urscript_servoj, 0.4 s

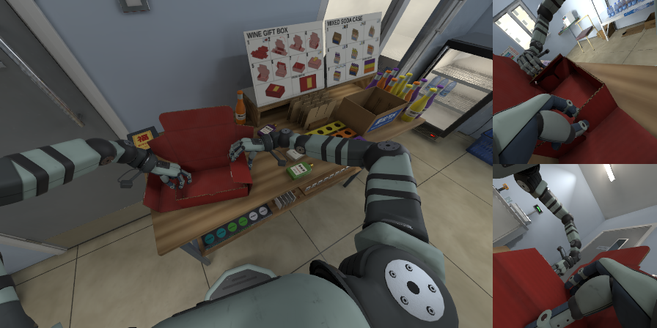R joints 88 51 67 88 -16 -52 -97, 503 -89 909, 2 75 -66, 0 66 75, 61, tips 35 -28 93, 18 45 106, 3 45 105, -10 46 102. L joints 116 32 41 86 20 -49 -103, 491 133 846, -16 0 -99, 3 100 -1, 12, tips 21 -37 103, 21 -46 102, 4 -77 105, -6 -21 63. Torso joints 642. Base. Camera 124 -23 1368, 59 -17 -79, -28 -96 0
servoj([1.5360, 0.8908, 1.1753, 1.5327, -0.2862, -0.9053, -1.6935]) # right
rq_move(63) # right
set_thumb([0.035, -0.028, 0.093]) # right
set_index([0.018, 0.045, 0.106]) # right
set_middle([0.003, 0.045, 0.105]) # right
set_ring([-0.010, 0.046, 0.102]) # right
servoj([2.0269, 0.5530, 0.7169, 1.5093, 0.3435, -0.8613, -1.8000]) # left
rq_move(217) # left
set_thumb([0.021, -0.037, 0.103]) # left
set_index([0.021, -0.046, 0.102]) # left
set_middle([0.004, -0.077, 0.105]) # left
set_ring([-0.006, -0.021, 0.063]) # left
set_torso([0.642])
set_base([0.000, 0.000, 0.0000])

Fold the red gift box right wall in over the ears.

servoj([1.7967, 0.7871, 0.9688, 1.5946, -0.0207, -0.7547, -1.7691]) # right
rq_move(68) # right
set_thumb([0.029, -0.026, 0.095]) # right
set_index([0.018, 0.045, 0.105]) # right
set_middle([0.003, 0.046, 0.105]) # right
servoj([2.0021, 0.5416, 0.7109, 1.4891, 0.3451, -0.8717, -1.7984]) # left
rq_move(255) # left
set_thumb([0.026, -0.058, 0.091]) # left
set_index([0.016, -0.032, 0.095]) # left
set_ring([-0.006, -0.023, 0.067]) # left
set_base([0.000, 0.000, 0.0004])
